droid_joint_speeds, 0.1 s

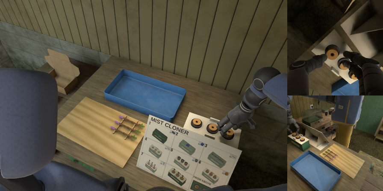R joints 121 77 -125 117 -77 5 9, 606 -523 195, 7 9 -99, -50 86 5, 47, tips 0 -36 176, 15 33 178, -15 34 178. Torso joints 797. Base. Camera -39 -230 1068, 67 13 -74, 18 -98 -1

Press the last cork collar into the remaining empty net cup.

[-0.05, 0.04, 0.05, -0.05, 0.05, 0.36, -0.07, 0.69, 0.000, 0.000, 0.000, 0.000, 0.000, 0.000, 0.000, 0.000, 0.000, 0.000, 0.000, 0.000, 0.00]
